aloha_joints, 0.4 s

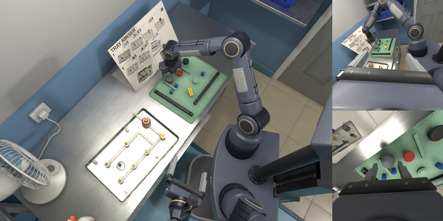R joints 35 35 13 82 -30 58 -137, 487 -446 67, 0 0 -100, -81 -58 0, 58. L joints -16 -4 -18 111 48 85 52, 321 99 376, -9 -94 -33, -92 21 -34, 110. Torso joints 579. Camera 390 261 1217, 6 -39 -92, -98 -20 2
[-0.278, -0.075, -0.323, 1.944, 0.841, 1.492, 0.910, 1.00, 0.617, 0.610, 0.224, 1.423, -0.517, 1.020, -2.384, 0.52, 0.579]

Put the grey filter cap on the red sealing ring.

[-0.278, -0.076, -0.323, 1.944, 0.841, 1.492, 0.910, 1.00, 0.625, 0.663, 0.208, 1.437, -0.539, 0.955, -2.370, 0.16, 0.580]
